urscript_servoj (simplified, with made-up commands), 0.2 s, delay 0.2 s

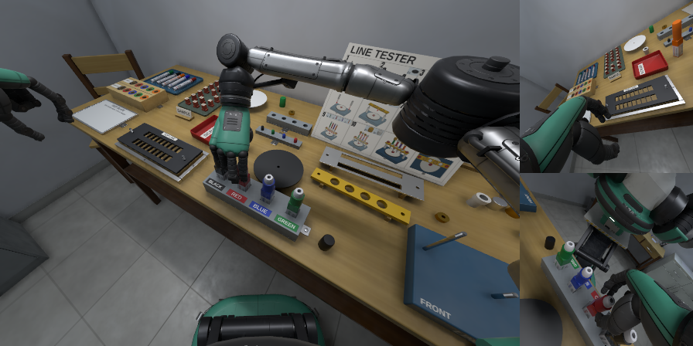R joints 103 11 -91 73 128 -102 -106, 431 29 117, -1 0 -100, -99 14 1, 35, tips 15 22 124, 24 72 126, 6 72 126, -10 41 65, -22 39 60. L joints 121 94 -93 109 92 -70 4, 485 425 205, 0 0 -100, -98 19 0, 47, tips 15 -16 124, 24 -77 125, 7 -78 126, -10 -40 66, -21 -39 60. Torso joints 188. Base. Camera 167 -2 427, 63 -2 -78, -3 -100 1
right: servoj([1.8025, 0.1922, -1.5926, 1.2739, 2.2373, -1.7732, -1.8518])
right: rq_move(162)
right: set_thumb([0.015, 0.022, 0.124])
right: set_index([0.024, 0.072, 0.126])
right: set_middle([0.006, 0.072, 0.126])
right: set_ring([-0.010, 0.041, 0.065])
right: set_little([-0.022, 0.039, 0.060])
left: servoj([2.1181, 1.6392, -1.6179, 1.8947, 1.6019, -1.2190, 0.0750])
left: rq_move(131)
left: set_thumb([0.015, -0.016, 0.124])
left: set_index([0.024, -0.077, 0.125])
left: set_middle([0.007, -0.078, 0.126])
left: set_ring([-0.010, -0.040, 0.066])
left: set_little([-0.021, -0.039, 0.060])
set_torso([0.188])
set_base([0.000, 0.000, 0.0000])

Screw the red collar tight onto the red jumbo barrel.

right: servoj([1.8050, 0.1895, -1.5932, 1.2703, 2.2333, -1.7764, -1.8557])
right: rq_move(178)
right: set_thumb([0.015, 0.027, 0.124])
right: set_index([0.024, 0.066, 0.126])
right: set_middle([0.006, 0.066, 0.126])
left: set_thumb([0.016, -0.016, 0.124])
set_base([0.000, 0.000, 0.0002])
